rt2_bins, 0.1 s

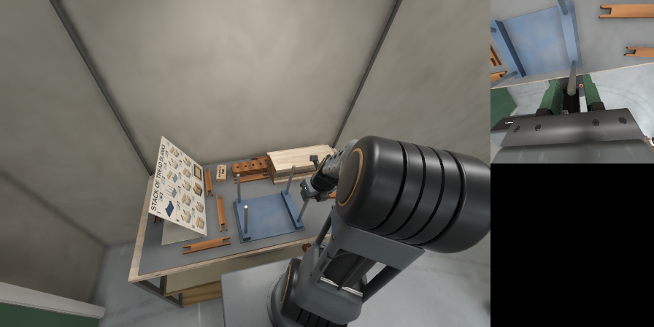R 352 -162 254, 24 0 -97, 0 -100 0, 36. Base. Head -12 46. Camera 19 150 817, 68 -14 -72, -20 -98 0

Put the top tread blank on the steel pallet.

0 137 123 140 120 116 119 159 128 128 128 128 128
